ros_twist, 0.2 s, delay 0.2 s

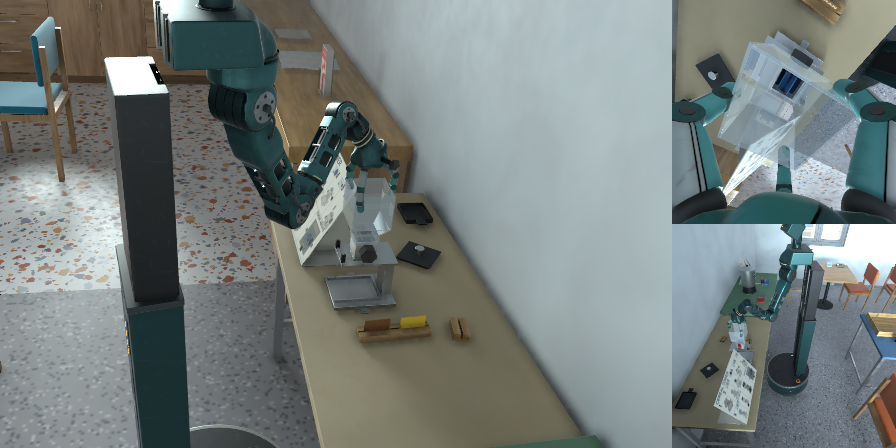R 471 186 327, 10 -1 -100, -98 18 -10, 117, tips 0 -63 153, 60 35 153, -59 34 153. Base. Camera -216 -1136 1114, 36 78 -51, 93 -37 8

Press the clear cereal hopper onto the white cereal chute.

twist: {linear: {x: 0.002, y: 0.000, z: 0.007}, angular: {x: 0.00, y: 0.00, z: 0.00}}
gripper: {position: 0.103}
thumb: {thumb_x: 0.000, thumb_y: 0.000, thumb_z: 0.000}
index: {index_x: 0.000, index_y: 0.000, index_z: 0.000}
middle: {middle_x: 0.000, middle_y: 0.000, middle_z: 0.000}
cmd_vel: {linear: {x: 0.000, y: 0.000}, angular: {z: 0.00}}
